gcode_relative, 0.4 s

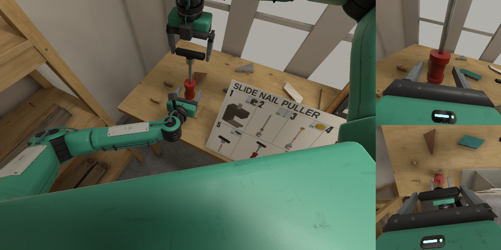R 573 -98 306, 8 -4 -100, -47 -88 0, 110. L 562 -95 136, 88 -47 -12, -47 -88 1, 76. Base. Camera 121 -12 632, 49 -8 -87, -17 -99 0

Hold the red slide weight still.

T1 G91 G1 X-0.1 Y0.0 Z1.5 A2.3 B3.6 C0.2 S110.0
T2 G91 G1 X10.3 Y-5.8 Z1.7 A-1.2 B-3.4 C-0.9 S75.9
